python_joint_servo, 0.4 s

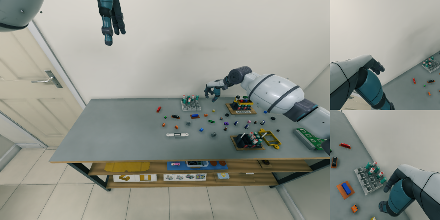R joints 80 52 -59 84 71 -57 -7, 842 -335 122, 3 -6 -100, 85 53 -1, 16, tips 21 32 153, 23 84 155, 8 54 93. L joints 111 42 -50 113 69 -111 57, 655 159 553, 0 1 -100, -100 0 0, 119, tips 21 14 152, 30 -130 154, 6 -130 154. Torso joints 495. Base. Camera 188 -2 646, 72 -1 -70, -2 -100 0
right.servo_j([1.390, 0.899, -1.027, 1.463, 1.236, -0.987, -0.120])
right.gripper.move(0.016)
right.move_thumb(0.021, 0.032, 0.153)
right.move_index(0.023, 0.084, 0.155)
right.move_middle(0.008, 0.054, 0.093)
left.servo_j([1.934, 0.735, -0.874, 1.974, 1.204, -1.944, 0.999])
left.gripper.move(0.119)
left.move_thumb(0.021, 0.014, 0.152)
left.move_index(0.030, -0.130, 0.154)
left.move_middle(0.006, -0.130, 0.154)
torso.move(0.495)
base.move(0.000, 0.000, 0.000)

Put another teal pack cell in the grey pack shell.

right.servo_j([1.491, 0.682, -1.032, 1.145, 1.347, -1.018, -0.413])
right.move_index(0.022, 0.084, 0.155)
left.servo_j([1.935, 0.735, -0.873, 1.974, 1.206, -1.944, 1.000])
